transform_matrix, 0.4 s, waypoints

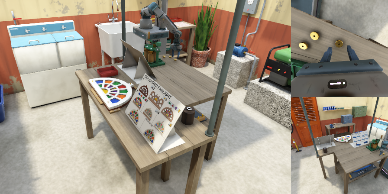R 42 586 49, 1 0 -100, -44 90 0, 50. Base. Camera 1394 2257 870, -44 -73 -53, -86 50 3
matrix: -0.896 -0.443 0.009 0.042 -0.443 0.896 0.001 0.586 -0.008 -0.003 -1.000 0.049; gripper: 0.050
base: 0.000 0.000 0.000

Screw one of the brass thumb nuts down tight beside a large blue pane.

matrix: -0.896 -0.443 0.009 0.037 -0.443 0.896 0.001 0.581 -0.008 -0.003 -1.000 0.016
